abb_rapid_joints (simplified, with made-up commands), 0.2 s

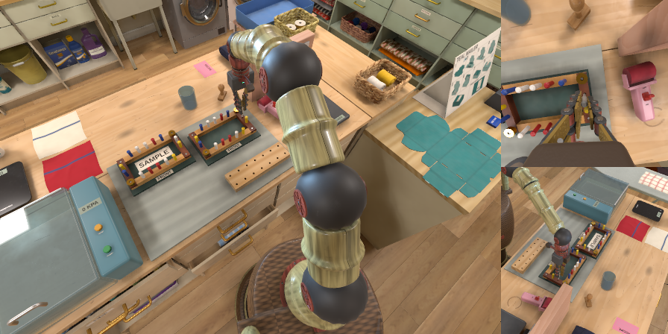R joints -4 37 22 61 0 60 -13, 763 50 105, 0 0 -100, 28 -96 0, 11. Torso joints 246. Camera 47 177 841, 49 -11 -86, -22 -97 0
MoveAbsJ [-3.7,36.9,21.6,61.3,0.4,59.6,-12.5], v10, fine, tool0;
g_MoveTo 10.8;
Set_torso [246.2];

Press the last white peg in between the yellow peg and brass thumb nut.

MoveAbsJ [-3.7,37.4,22.0,61.3,0.4,58.8,-12.5], v50, fine, tool0;
g_MoveTo 0.0;
